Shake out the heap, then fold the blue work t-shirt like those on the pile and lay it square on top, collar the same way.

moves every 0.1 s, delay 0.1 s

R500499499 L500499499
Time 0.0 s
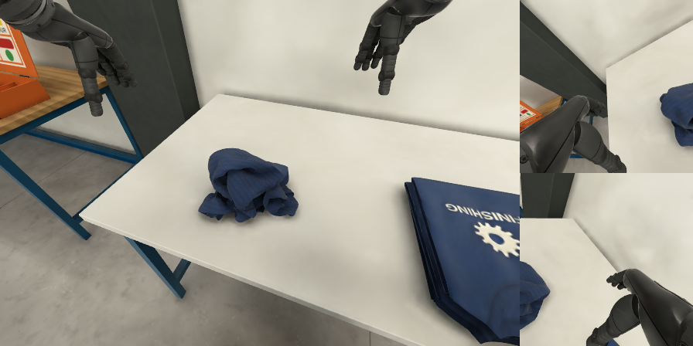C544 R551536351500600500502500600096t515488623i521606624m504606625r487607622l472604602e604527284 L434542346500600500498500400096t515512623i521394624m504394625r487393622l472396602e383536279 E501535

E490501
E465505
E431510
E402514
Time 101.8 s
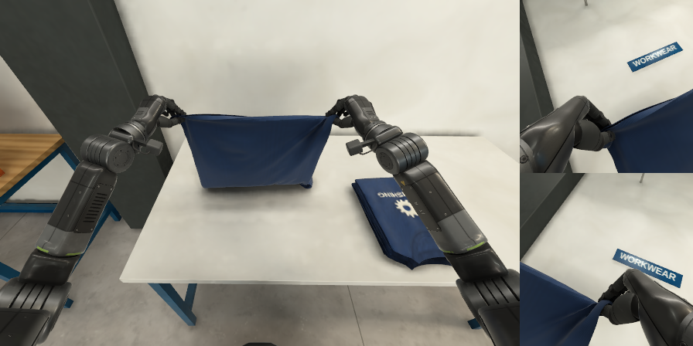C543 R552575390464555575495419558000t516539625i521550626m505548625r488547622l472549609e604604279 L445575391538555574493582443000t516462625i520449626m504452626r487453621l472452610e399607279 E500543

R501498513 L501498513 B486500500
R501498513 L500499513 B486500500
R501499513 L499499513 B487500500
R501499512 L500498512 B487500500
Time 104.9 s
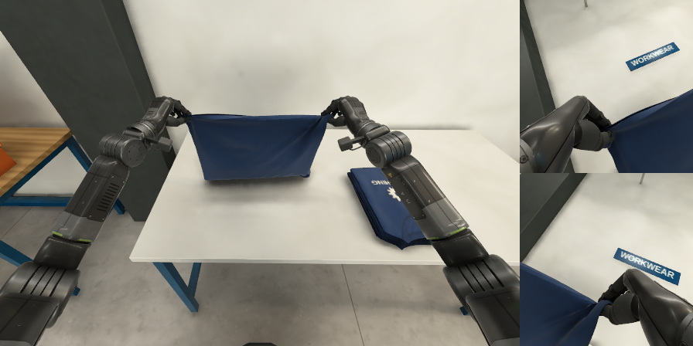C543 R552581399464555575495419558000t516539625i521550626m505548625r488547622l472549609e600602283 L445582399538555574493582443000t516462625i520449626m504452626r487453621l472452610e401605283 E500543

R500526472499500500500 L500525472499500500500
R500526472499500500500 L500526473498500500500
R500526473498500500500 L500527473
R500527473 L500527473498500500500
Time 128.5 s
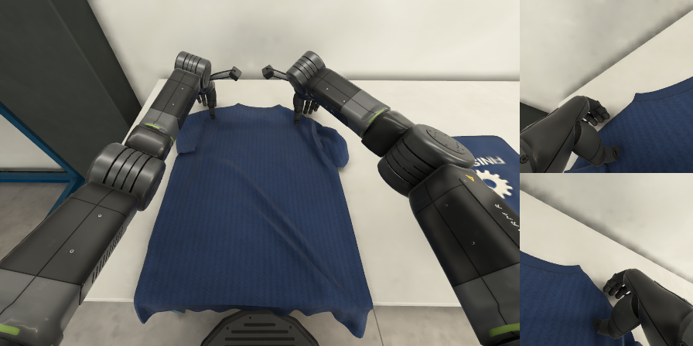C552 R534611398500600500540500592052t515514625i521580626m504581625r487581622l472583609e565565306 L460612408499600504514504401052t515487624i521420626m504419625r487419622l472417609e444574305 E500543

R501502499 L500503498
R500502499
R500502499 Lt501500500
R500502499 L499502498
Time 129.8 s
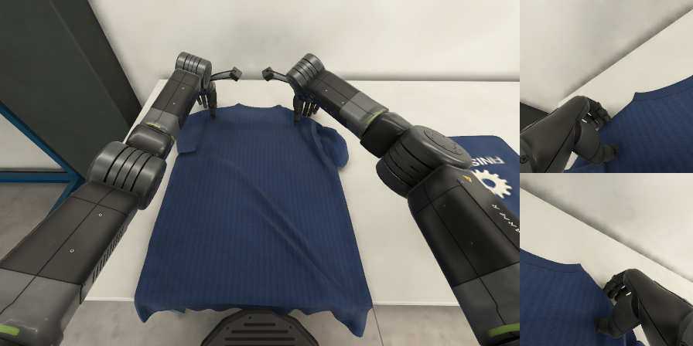C552 R534613398499600500540500592042t514516625i521572626m504573625r487574622l472575609e565566306 L461612408499600504514504401041t515483624i521428626m504427625r487426622l472425609e445573306 E500543

R500501499t501505500i500494500m500495500r500494500l501495500 Lt500495500i500507499m500505500r500505500l500505500
Rt501506500i500494500m500495500r500494500l500495500 L499502499i500506500m500505500r500505500l500505500
Rt501506500i500494500m500495500r500494500l500495500 Lt501495500m500505500r500505500l500505500
Rt501506500i500494500m500495500r500494500l500495500 Lt501495500i500504500m500505500r500505500l500505500
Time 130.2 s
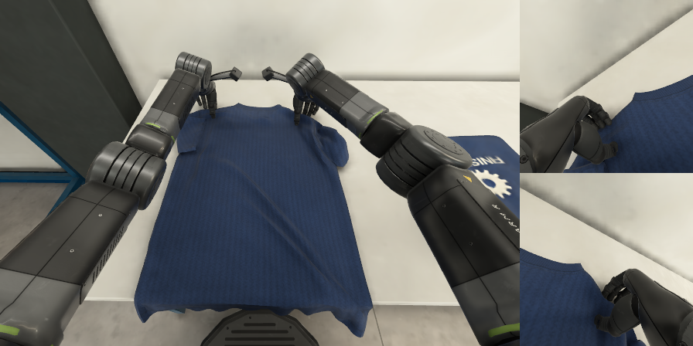C552 R534613398499600500540500592031t515520625i521565626m504567625r487566622l472569609e565566306 L461612408499600504514504401030t514480624i521436625m504433625r488433622l472431609e445573306 E500543

Rt500507500i500494500m500495500r500494500l500495500 Lt501495500i500505500m500505500r500505500l500505500
Rt500507500i500493500m500495500r500494500l500495500 Lt501494500i500505500m500505500r500505500l500505500
Rt500507500i500493500m500495500r500494500l500495500 Lt500494500i500505500m500505500r500505500l500505500
Rt500508500i500493500m500495500r500494500l500494500 Lt500494500i500506500m500505500r500505500l500505500
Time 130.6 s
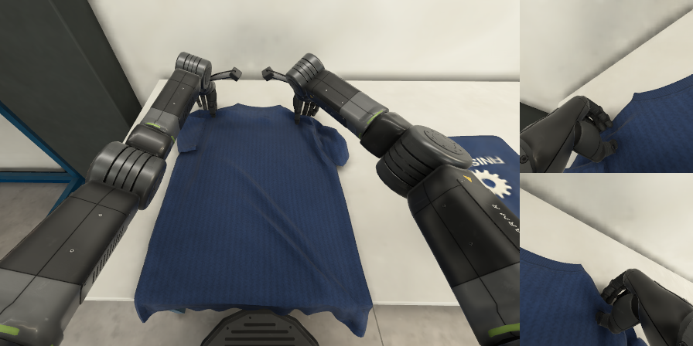C552 R534612398499600500540500592019t515525625i521558626m504560625r487558622l472563609e565566306 L461612408499600504514504401021t515476625i521441626m504439625r488439622l472438609e445573306 E500543

Rt501508499i500492499m500495500r500494500l500494500 L499501499t500493500i500506500m500505500r500505500l500505500
R501501499t501509499i500491498m500495500r500494500l500494500 Lt501493500i500507500m500505500r500505500l500505500
Rt501509499m500495500r500494499l500494500 L499502499t501493500i500507499m500505500r500505500l500505500
Rt501505500m500494500r500495499l500494500 Lt501493500i500507499m500506500r500506500l501505500
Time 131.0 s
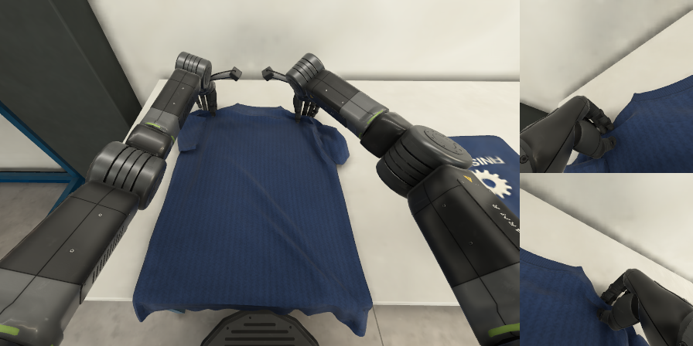C552 R534612398500600500540500592006t514531625i522550626m504554626r487551622l472555610e565566306 L461612408499600504514504401009t514470625i521448626m504445626r487445622l472444609e445573306 E500543

Rt501502500m500494500l501495500 L499502498t501492499m500506499r500506500l501506500
Rt501506499i499497499m500499499 Lt501496499i500501500m500504499r500505500
R500502499t502518495i498491497m500497498 Lt502485496i499506498m501504498
Rt503528490i498486494m500494496 Lt503475491i498513495m501506497
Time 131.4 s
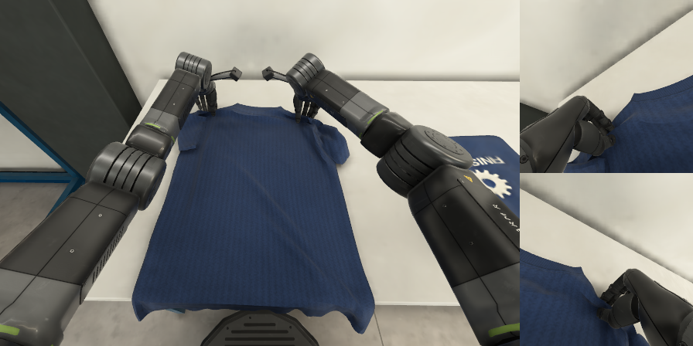C552 R534612398500600500540500592003t515532625i521550626m504550626r487547621l473549610e565566306 L461612408499600504514504401002t514467625i522451625m504449626r487452622l473450609e445573306 E500543

Rt504534485i498481491m501492495 Lt504467486i498517492m501508495
Lm500509495
Li498517492
hold
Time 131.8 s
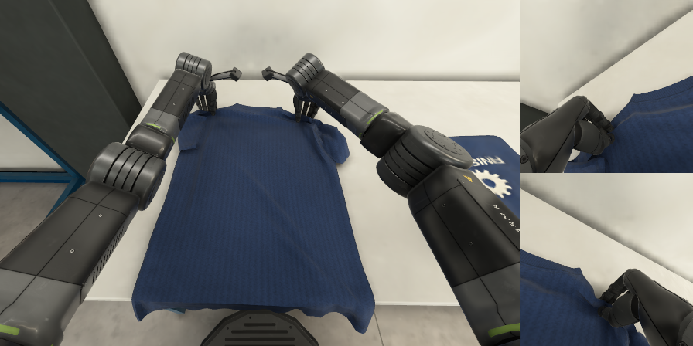C552 R534612398500600500540500592001t514535625i521550626m505551625r487547621l473549610e565566306 L461612408499600504514504401000t513464625i520451625m503451625r487453622l473451609e445573306 E500543

Lt505468486m502508496
hold
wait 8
R501498500501499499500 L499499499501500500500
R501494501502499498500 L499496499502500500500
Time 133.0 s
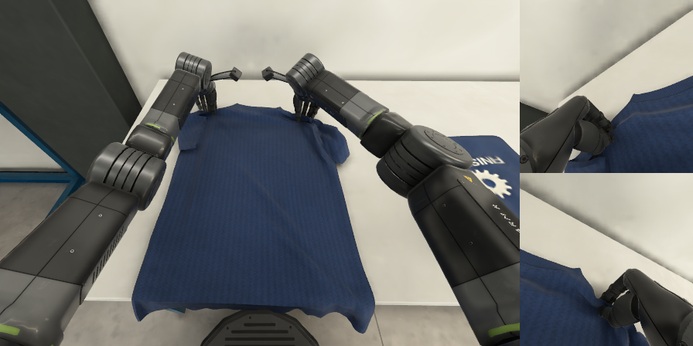C552 R534612398500600500540500592001t514535625i521551626m505551625r487547621l473549610e565566306 L461612408499600504514504401000t514464625i521451625m503451625r487453622l473451609e445573306 E500543

R502488503504498498500 L499490499505499500500
R502482504506497498500e507488501 L499484499507499501500
R503480506507496497500 L499482500508500501500
R504483509508495497500 L499485501508500501500
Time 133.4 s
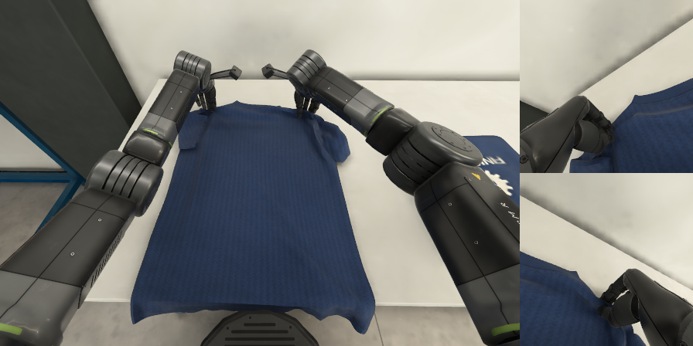C552 R535608400502600506537493593001t514535625i521551626m505551625r487547621l473549610e567564306 L460608408499599511515511402000t514463625i521451625m503452625r487453622l473451609e442577304 E500543

R505490513509494497500 L499492503508500501500
R506496516509494497500 L499496505508500502500
R506498518510494497500 L499498506508500502500
R506499518510494497500 L499498506509500501500
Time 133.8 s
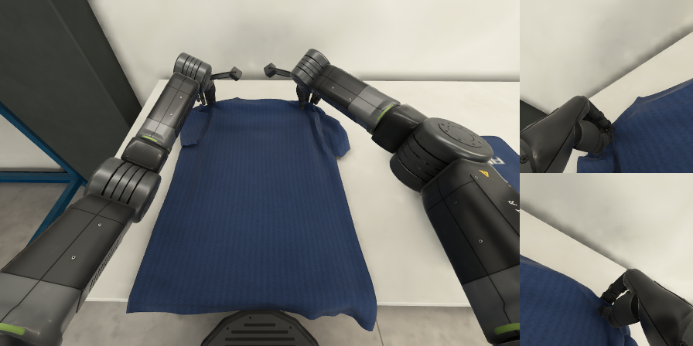C552 R537605406506598518529481594001t515535625i521551626m505551625r487547621l473549610e569562306 L460606411497598521514522403000t514463625i521451625m503452625r487453622l473451609e440580303 E500543

R506499517510494497500e498499501 L499500505508500501500
R506500515509495498500e498498501 L499500504507500501500
R505499512507496499500 L499499503506500501500
R504499508505497499500 L499499502
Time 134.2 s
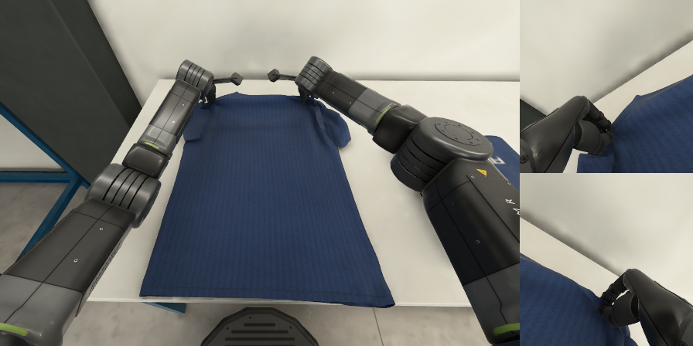C552 R539605413507595530521469593000t515536625i521551626m505551625r487547621l473549610e569562306 L460605413496595531514532406000t514463625i521451625m503452625r487453622l473451609e439583302 E500543

L499499500502500501500
Lm501508496
hold
hold
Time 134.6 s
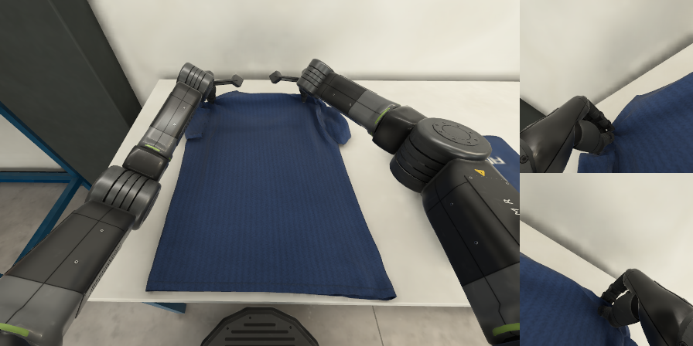C552 R539605415507594533519466592000t515536625i521551626m505551625r487547621l473549610e568562306 L460605414495594534513534407000t514463625i521451625m503453625r487453622l473451609e439584301 E500543

hold
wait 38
R501502500499501500500 L500502498498500499500
R501506500498501500500 L500505498496500499500
R500509501497500500500 L500507498495500499500
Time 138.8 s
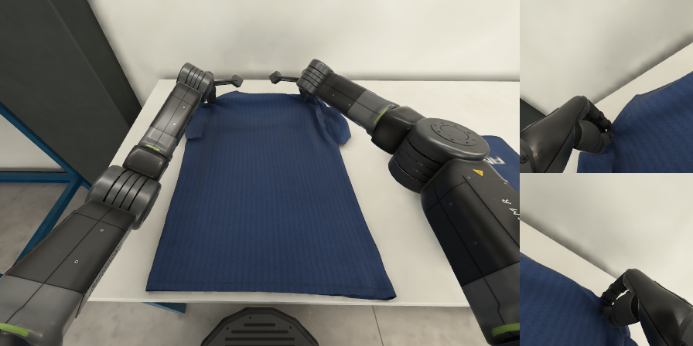C552 R539605415507594533519466592000t515536625i521551626m505551625r487547621l473549610e568562306 L460606414496594533514533407000t514462624i521450625m502453625r487453622l473451609e439584302 E500543

R500509500497500501500 L500507498495500500500
R500505499
L500500498
hold
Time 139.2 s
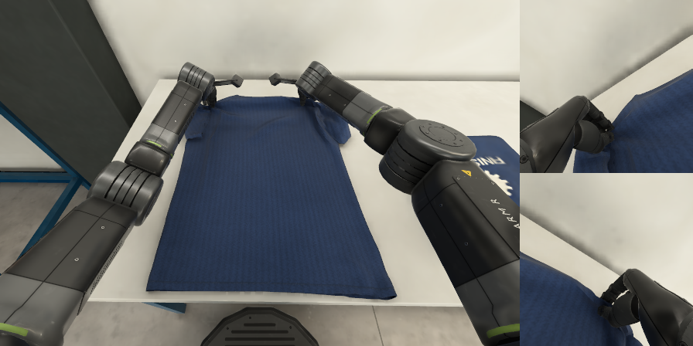C552 R539609416506595529520470593000t515536625i521551626m505551625r487547621l473549610e564563306 L460609413496596527514528405000t514462624i521450625m502453625r487453622l473451609e441582302 E500543

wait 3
Rt503528488i498483493m499493497r500502501l499502500 Lt504473488i498516493m502505497r500498500l499498500
Rt502513495i500497498m499504499r499511501l498510501 Lt503489495i500500499m501495499r499491501l498492501
Rt500494499i499512500m499513500r500515501l498516501 Lt501507500i500487501m500486501r499482500l499481501
Rt500488500i499518500m500517500r500516500l500517500 Lt501515500i499483500m500481500r500481500l499481500
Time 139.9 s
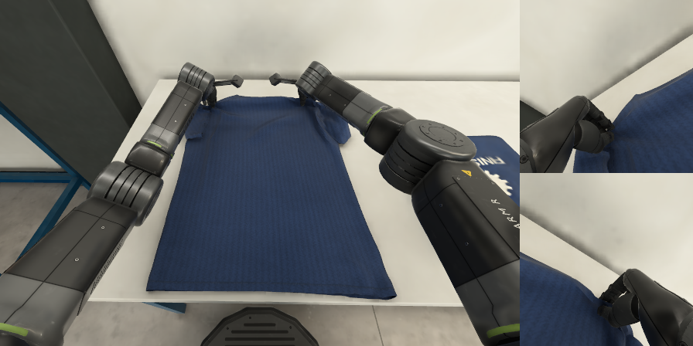C552 R539609416506595529520470593001t515535625i522551626m504552625r487551622l472552610e564563306 L460609413496596527514528405000t514461624i522449626m503451625r487450622l472448610e441582302 E500543

Rt499485500i499519498m500515500r501510499l501510499 Lt500518501i499484500m501485500l501487499
Rt500491500i500511499m500507500r501508499l501506499 Lt500510500i499490499m501490500r501493499l501494499
Rt500498500i500503500r500505500l501505499 Lt500503500i500497499
hold
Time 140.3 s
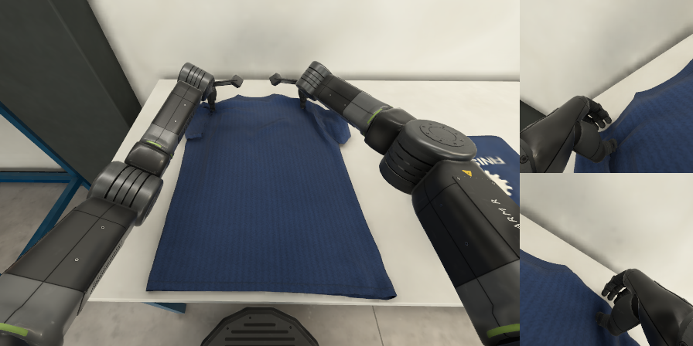C552 R539609416506595529520470593032t515523624i521571625m504570625r488567621l472569610e564563306 L460609413496596527514527405031t515477624i521430626m504432625r487431622l472429609e441582302 E500543

hold
hold
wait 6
R500492497t500495500i500505500m500505500r500506500l500505500 L499493497500501500500t500506500i500493500m500494500r500494500l500493500
R502486495499499500500t500490500i500510500m500511500r500511500l500508500 L497486496t500510500i500489500m500490500r500490500l500489500
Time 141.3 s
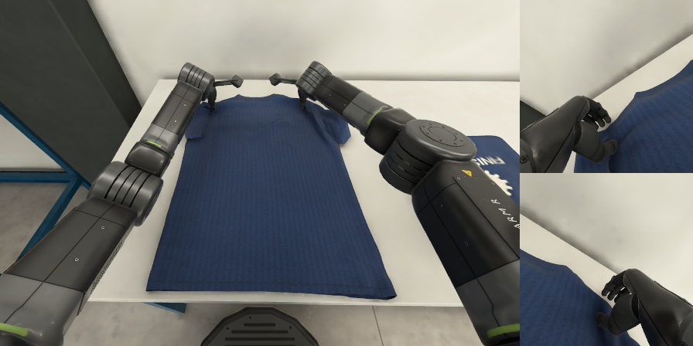C552 R539609416506595529520470593031t515524624i521570626m504570625r487570622l473572609e564563306 L460609413496596527514528405032t515477624i521430625m504430625r488430621l472428609e441582302 E500543

R505476491499498500500 L494476493501502500500i500491500
R509470487498496500500t500499500i500500499m501500500r500500499l500501500 L491470489501503500500t500501500i500499500m500499500r500499500l500499500
R516465481497495500500t500497500i500502500m500502500r500502500l500504500 L486467483499504500500t500504500i500497500m500497500r500496500l500497500
R523467476496495500500t500492500i500508500m500507500r500508500l500509500 L480468478497504500500t500509500i500491500m500491500r500491500l500492499
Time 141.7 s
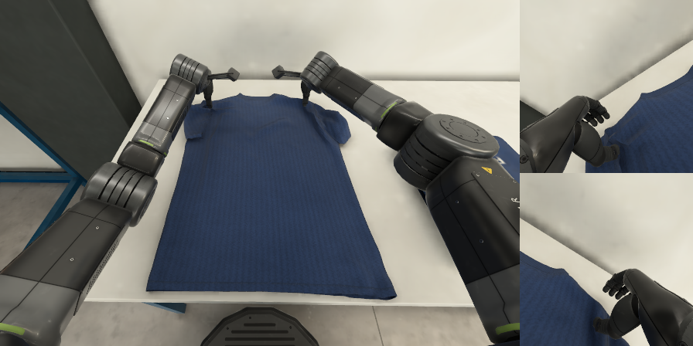C552 R540601413506596528517471594049t515515624i521578625m504579625r487579622l473580609e571560306 L458601411497596528511528405049t515485624i521421625m504421625r488421621l472418609e437582302 E500543

R531472470494495501500t500486500i500514500m500514500r500514500l501510500 L474474473495504499500t500515500i500486500m500485500r500485500l501488498
R537478466493495501500t500485500i500515500m500515500r500515500l501510498 L470480469493504499500t500514500i500487500m500487500r500487500l501491498
R541481463492495501500l500506498 L467485467492504499500
R541483463491495501500l499506498 L467485466492504500500l500497499
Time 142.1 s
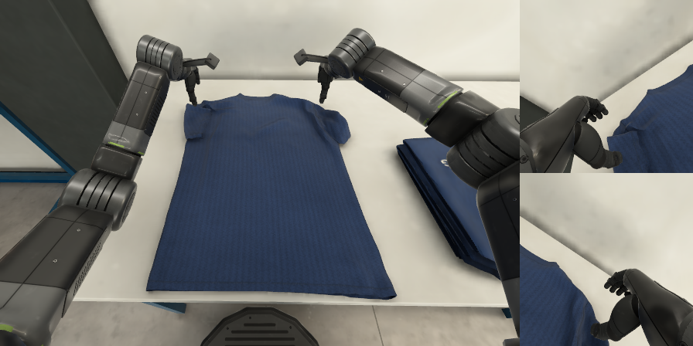C552 R551590403503597522511477597074t515503625i521591625m504591626r487592622l473591608e589555300 L449591402499597523506523403076t515499624i521407625m504407625r488407621l473406608e427584300 E500543

R541483463491495501500 L466487466492503500500e470498491
R541483464492495501500 L467487466491503499500
R537485467492496501500 L470488469492503499500
R531487472493497501500 L474489474493503499500
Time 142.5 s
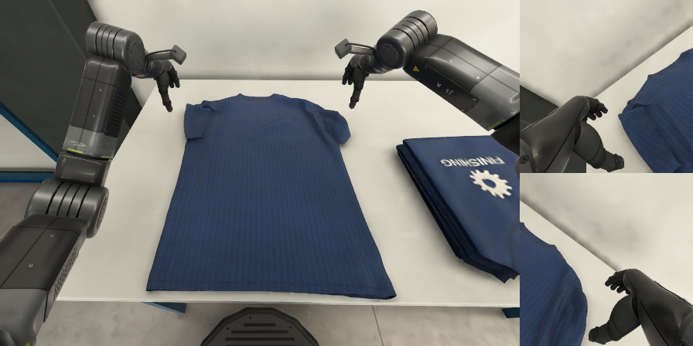C552 R567584388501599512505488599084t515498624i521596626m504596625r487597622l472597606e606552290 L436587389500599513502513401083t515503624i521404625m504405625r487404621l473404607e415584296 E500543

R522491479495497500500 L481493481495502500500
R515494486497498500500 L486495487496501500500
R508496492498499500500
hold
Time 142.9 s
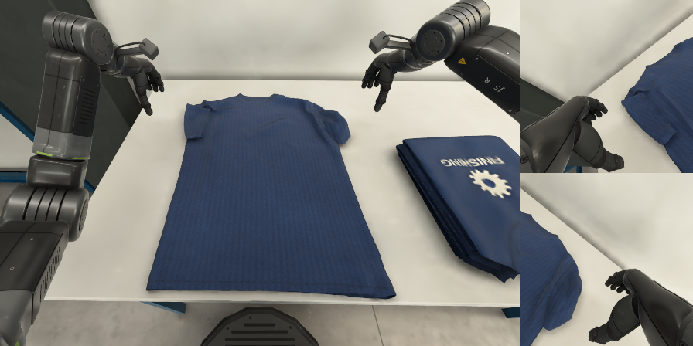C552 R576581380500600506501494600084t515498624i521596626m504596625r487597622l472597606e613550284 L428584381500600506499506400083t515503624i521404625m504405625r487404621l473404607e409584294 E500543

hold
hold
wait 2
R499499500
hold
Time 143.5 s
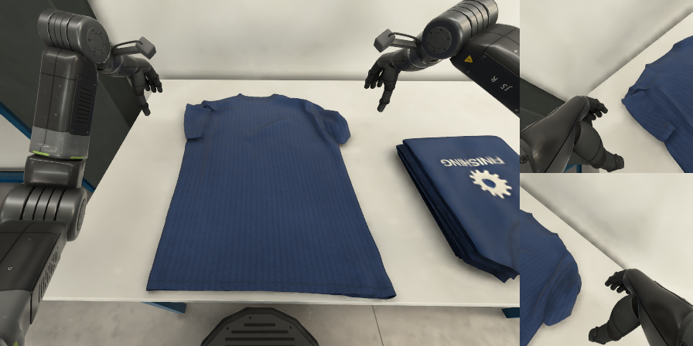C552 R577580379500600505501495600084t515498624i521596626m504596625r487597622l472597606e614550284 L428583380500600505499505400083t515503624i521404625m504405625r487404621l473404607e409583294 E500543

hold
hold
B500501499
B497508492
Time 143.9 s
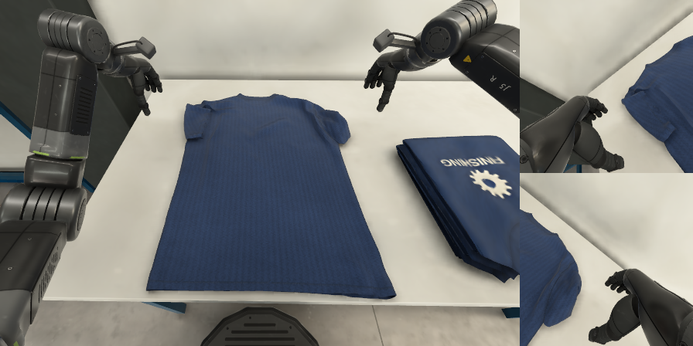C552 R577581379500600505501495600084t515498624i521596626m504596625r487597622l472597606e613550284 L428583380500600505499505400083t515503624i521404625m504405625r487404621l473404607e409583294 E500543

B493522480
B489537466
B486548456
B484554451
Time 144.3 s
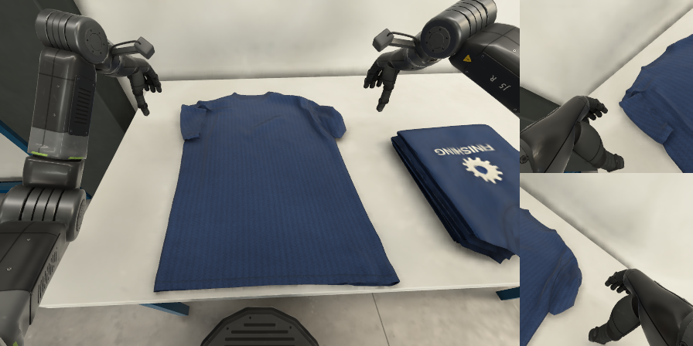C552 R576581379500600505501495600084t515498624i521596626m504596625r487597622l472597606e613550286 L427583380500600505499505400083t515503624i521404625m504405625r487404621l473404607e408583292 E500543

B484554451
L502499500 B485548456
B488538465
B493523479
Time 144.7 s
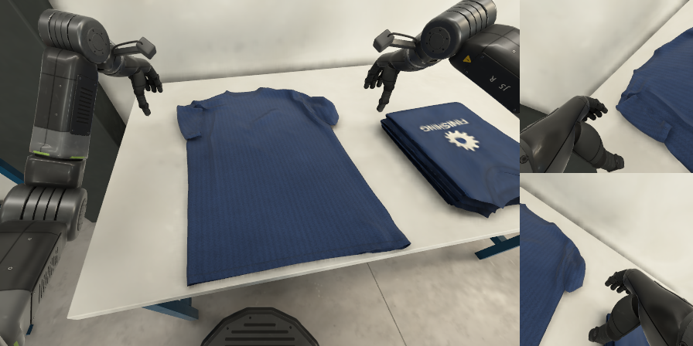C552 R578580379501600505501495600084t515498624i521596626m504596625r487597622l472597606e615550287 L428584381501600505499505400083t515503624i521404625m504405625r487404621l473404607e411583294 E500543

hold
hold
hold
hold
